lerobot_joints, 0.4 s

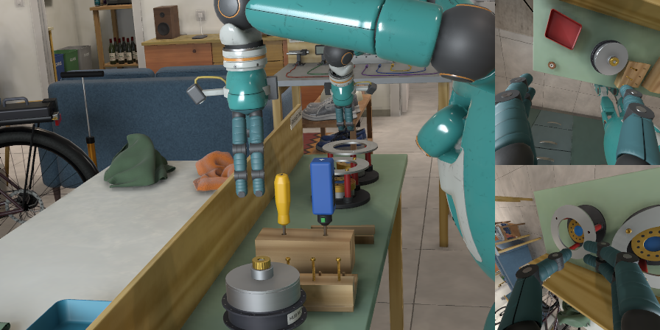R joints 79 108 -85 121 73 -91 -49, 306 -564 181, -8 -53 -84, 12 83 -54, 17, tips 0 -17 144, 12 17 146, -12 16 146. L joints 106 83 -81 82 -73 100 -67, 477 402 330, -1 0 -100, 0 -100 0, 126, tips 0 75 145, 12 -74 147, -12 -74 147. Torso joints 481. Base. Camera 385 1495 637, 9 -96 -26, -100 -7 -7
{"right_j1.pos": 79.3, "right_j2.pos": 108.5, "right_j3.pos": -84.8, "right_j4.pos": 120.9, "right_j5.pos": 73.2, "right_j6.pos": -90.6, "right_j7.pos": -48.7, "right_grip.pos": 13, "right_thumb_x.pos": 0.0, "right_thumb_y.pos": -17.4, "right_thumb_z.pos": 144.4, "right_index_x.pos": 11.5, "right_index_y.pos": 16.9, "right_index_z.pos": 145.7, "right_middle_x.pos": -11.5, "right_middle_y.pos": 16.4, "right_middle_z.pos": 145.8, "left_j1.pos": 106.0, "left_j2.pos": 82.8, "left_j3.pos": -81.1, "left_j4.pos": 82.2, "left_j5.pos": -72.6, "left_j6.pos": 100.4, "left_j7.pos": -66.7, "left_grip.pos": 100, "left_thumb_x.pos": 0.0, "left_thumb_y.pos": 75.1, "left_thumb_z.pos": 145.4, "left_index_x.pos": 11.5, "left_index_y.pos": -74.0, "left_index_z.pos": 146.6, "left_middle_x.pos": -11.5, "left_middle_y.pos": -74.0, "left_middle_z.pos": 146.6, "t1.pos": 481.2, "forward.pos": 0.0, "left.pos": 0.0, "turn_left.pos": 0.0}

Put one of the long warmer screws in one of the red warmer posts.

{"right_j1.pos": 94.6, "right_j2.pos": 103.2, "right_j3.pos": -88.1, "right_j4.pos": 127.8, "right_j5.pos": 83.4, "right_j6.pos": -97.9, "right_j7.pos": -41.0, "right_grip.pos": 17, "right_thumb_x.pos": 0.0, "right_thumb_y.pos": -20.1, "right_thumb_z.pos": 145.8, "right_index_x.pos": 11.5, "right_index_y.pos": 19.0, "right_index_z.pos": 146.4, "right_middle_x.pos": -11.5, "right_middle_y.pos": 19.1, "right_middle_z.pos": 146.7, "left_j1.pos": 106.1, "left_j2.pos": 83.0, "left_j3.pos": -81.1, "left_j4.pos": 82.3, "left_j5.pos": -72.6, "left_j6.pos": 100.5, "left_j7.pos": -66.6, "left_grip.pos": 100, "left_thumb_x.pos": 0.0, "left_thumb_y.pos": 75.1, "left_thumb_z.pos": 145.4, "left_index_x.pos": 11.5, "left_index_y.pos": -74.0, "left_index_z.pos": 146.6, "left_middle_x.pos": -11.5, "left_middle_y.pos": -74.0, "left_middle_z.pos": 146.6, "t1.pos": 480.8, "forward.pos": 0.0, "left.pos": 0.0, "turn_left.pos": 0.0}
